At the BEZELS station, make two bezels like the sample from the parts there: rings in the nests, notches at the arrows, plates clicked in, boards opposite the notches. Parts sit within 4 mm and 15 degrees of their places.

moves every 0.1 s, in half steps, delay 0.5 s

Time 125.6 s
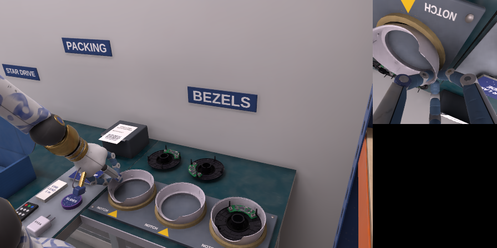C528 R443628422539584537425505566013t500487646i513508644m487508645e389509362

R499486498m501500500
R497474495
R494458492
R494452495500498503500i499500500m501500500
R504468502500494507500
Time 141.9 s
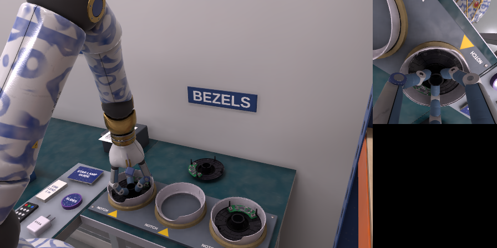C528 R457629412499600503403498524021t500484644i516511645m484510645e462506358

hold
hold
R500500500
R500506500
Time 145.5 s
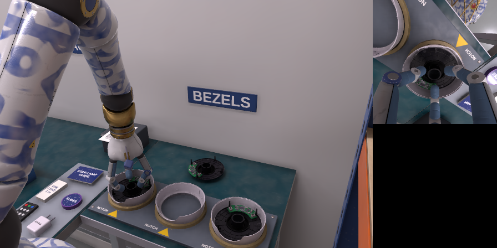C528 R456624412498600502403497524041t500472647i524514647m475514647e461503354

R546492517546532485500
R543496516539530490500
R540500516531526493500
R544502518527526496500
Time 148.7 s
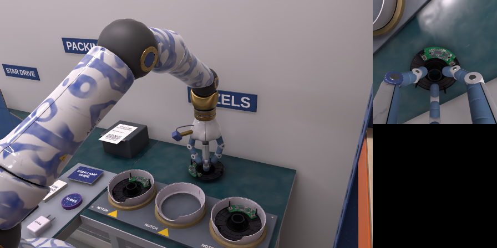C528 R509628436500600500507500600034t500475647i521512647m478512647e476528372

Rt500505500i495497500m505498500
hold
Rt500505500i495497500m505497500
Rt500501500i499499500m505497500
Rt500506498i492495496m507496497
Rt500518491i477487486m521488487
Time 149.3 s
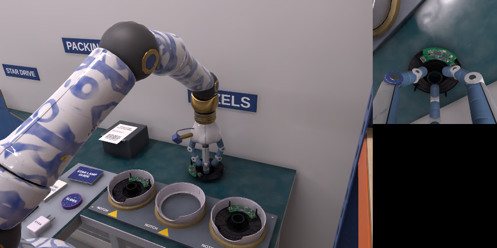C528 R509630436500600500507500600034t500475647i521512647m478512647e477529373

Rt500524487i470483480m527484481
Ri472484481
Rt500522488
hold
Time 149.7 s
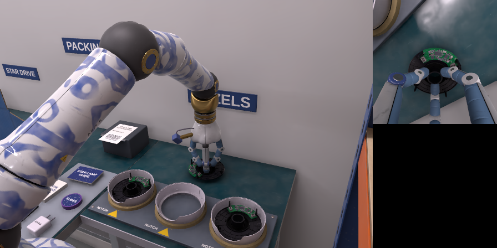C528 R509630436500600500507500600026t500479647i518510648m483510647e476529373

R499494498
R499484498502502499500
R497468492508512494500
R493450483516524491500
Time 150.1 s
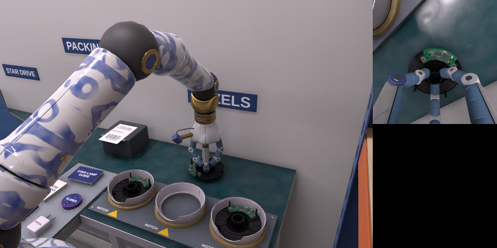C528 R509630436500600500507500600022t500481646i516509646m484509646e477529373

R486442470526542489500
R481446459534560489500
R478454452536570492500t500523487i471483479m527484480
R476464448537574496500t500525485i468481476m531482477
R475472447534578503500t500528483i466479472m533481473
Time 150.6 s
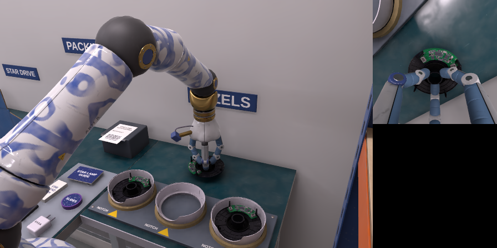C528 R509627436502600502511497599022t500481646i516509646m484509646e475525371

R476478446531578512500t500529482i464479470m534480471
R476482446525578519500
R476486446519580523500
R474490450512578528500
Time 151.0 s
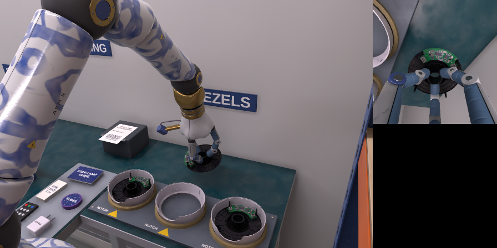C528 R506616430513597520542477588022t500481646i516509646m484509646e463507359

R477494450506578533500
R480498451498578536500
R479504453490576534500
R482514457483574534500
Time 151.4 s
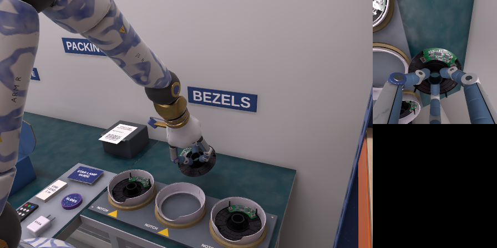C528 R501610418524591533583463542021t500482646i517509646m485510646e450497349

R484526460479568532500e517514532
R488532469477554526500
R493530480481536518500
R496520491490518510500t500527484i466480473m531481475
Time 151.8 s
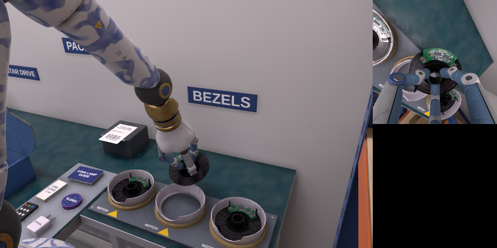C528 R495609406520595525596485478021t500482646i516509646m485510646e443494346

R497510495496506505500t500521489i472483481m525484483
R499502498i473484481m525485483
R500500500500500500500
hold
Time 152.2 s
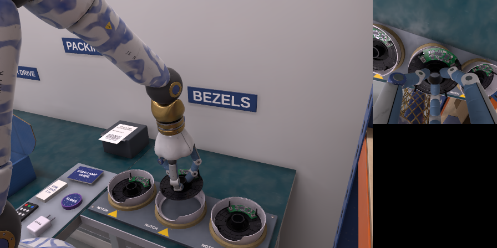C528 R491613397507600507578499438021t500482646i516509646m485510646e445497352

hold
R501506502
R501514502
R501522502
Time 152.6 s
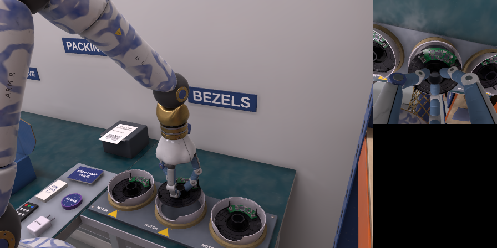C528 R490617395500600500570500429021t500481646i517509646m484510646e447498355

R500530500
R500532500
R500532500
R500526500
R500520500
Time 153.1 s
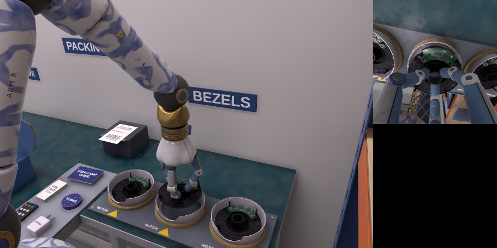C528 R490618395500600500570500429022t500481646i517509646m484510646e448499356

R502516499502500499500
R502516499
R500520500t500523488i471483480m527484481
R500526500t500525485i468482476m530482477
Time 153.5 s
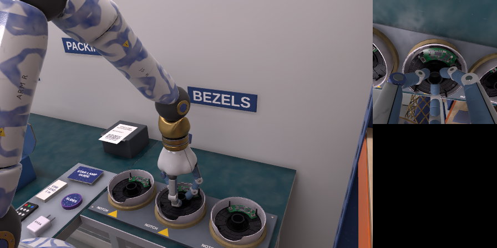C528 R490625396500600500570500429022t500481646i517509646m484510646e450502360

R500530500t500528483i465480472m533480473
R502530499t500529482i464480471m534480472
R502530499
Ri465480472
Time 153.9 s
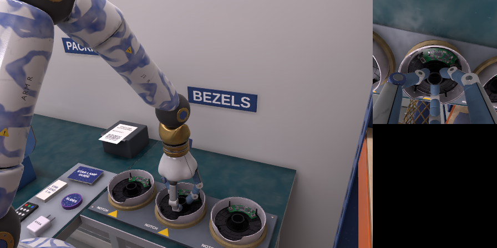C528 R490628396500600501570500429021t500481646i516509646m484510646e452503361

R502520499
R500508500
R500496500
R502488499
R502488499t500527485i467481475m532481476
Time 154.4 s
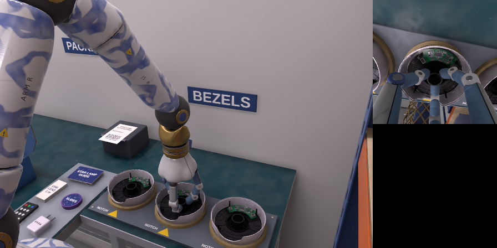C528 R490629396500600502570501429021t500482645i516509645m484510645e452503362

Rt500521489i473484481m526485483
Ri473484482
hold
hold
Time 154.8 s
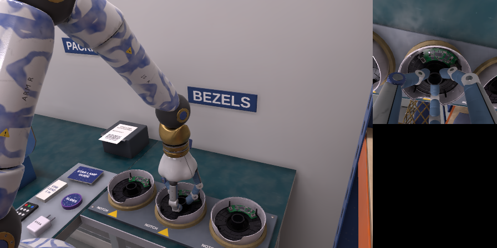C528 R490628396500600501570500429021t500481645i516509646m484509645e451503361

R500506500
R500510500
R500508500
hold
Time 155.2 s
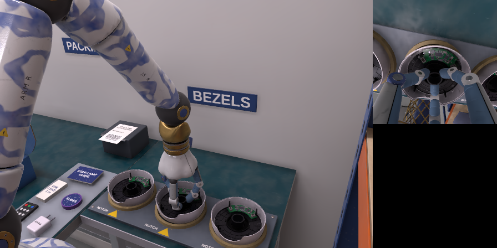C528 R491627396500600501570500429022t500481645i516509646m484509645e451502361

Rt500523488i472483480m528485481
Rt500522489i473484482m526486483
Rt500518491i478487486m522488487
Rt500506498i492495497m508496497
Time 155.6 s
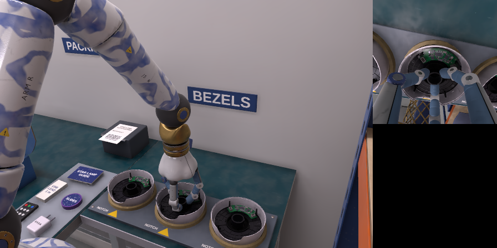C528 R491628396500600500570500429022t500481645i516509646m484509645e451503361

Rt500499500i500501500m499500500
Ri501501500m499501500
R500502500t500499499i501501499m499501499
Rt500498500i502501500m499501500
Rt500494500i506504500m495503500
Rt500490500i510506500m493505500
Rt500489501i510506501m494504501
Rt500495501i509505501m495503501
Rt500501501i509505502
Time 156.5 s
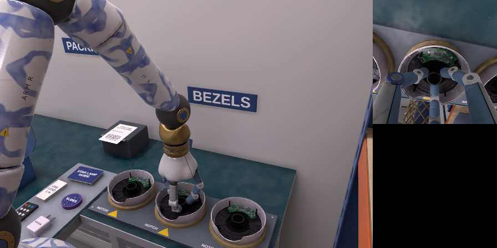C528 R491628396500600501570500429026t500478646i518510646m482510646e451503361

R501496502t500501500i505503501m501499500
R503492500t500506498i495497499m508495497
R503482500t500510496i489493496m514492494
R500476500t500500501i503501502m497502501
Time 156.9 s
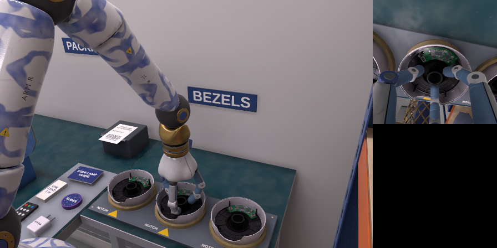C528 R490628396500600500570500429042t500468646i523513645m475514646e451503361

R500484500t500496502
hold
Ri504502501m496502501
hold
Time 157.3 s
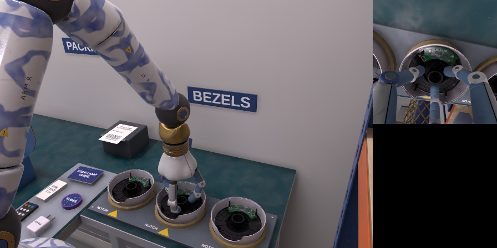C528 R490627396500600501570500429040t500470646i523514645m476513646e451503361

R500498500t500498500i502501500m498501500
R500494500t500492500i507504500m493504500
R500486500t500487500i511507500m489506500
R500474500t500488500i511507500m489506500
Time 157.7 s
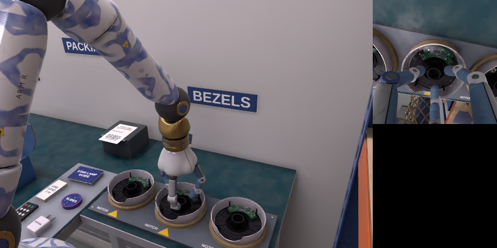C528 R491624396500600501570500429043t500470647i525515647m474515647e450501359

R498464501t500492500
R498466501
R500468500500498497500
R498458497507492490500m499501500
R494444495515482480500
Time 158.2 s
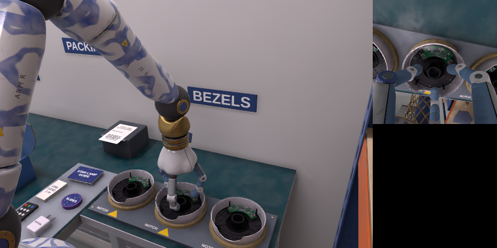C528 R491623396500600501570500429057t500463647i532518647m468518647e449501359

R490436490524472468500
R491434487530464459500
R490436485533462457500
R489444488530464459500
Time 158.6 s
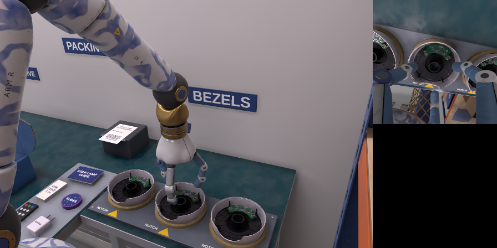C528 R490616396501600501571500429073t500455647i538523647m462522647e446498355

R491458494524472468500
R495472496515482480500
R499486498507492490500
hold
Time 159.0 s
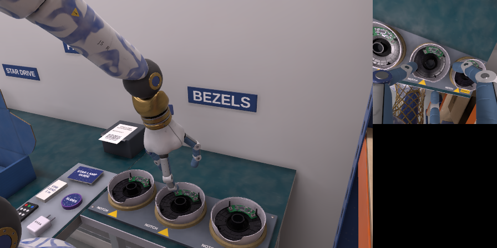C528 R489602394522596520582493444074t500455647i539523647m461522647e435490335

hold
hold
hold
hold
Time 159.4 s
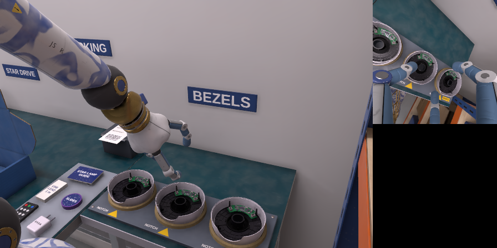C528 R488592393537583542589481459074t500455647i539523647m461523647e428489316

hold
hold
hold
hold
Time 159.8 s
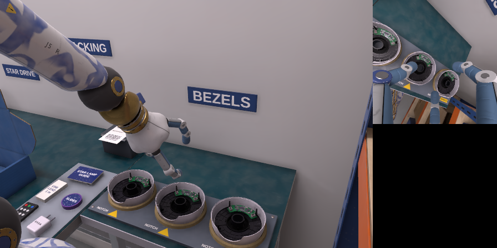C528 R488592393538582544590480460074t500455647i539523647m461523647e427489315

hold
hold
hold
hold
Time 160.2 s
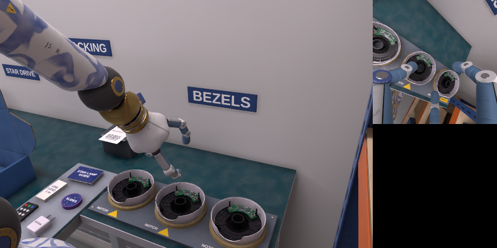C528 R488592393538582544589480460074t500455647i539523647m461523647e427489315

done
